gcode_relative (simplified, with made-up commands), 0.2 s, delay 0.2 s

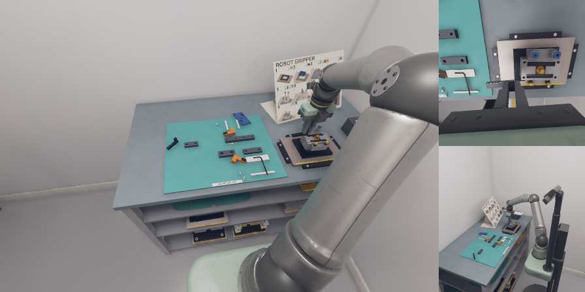R 485 -285 149, -1 1 -100, 4 -100 -1, 11. Base. Head -9 49. Camera 10 138 660, 65 -10 -75, -15 -99 0

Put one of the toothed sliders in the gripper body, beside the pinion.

G91 G1 X-2.1 Y-31.0 Z-6.4 A-0.4 B-0.3 C-1.3 S0.0
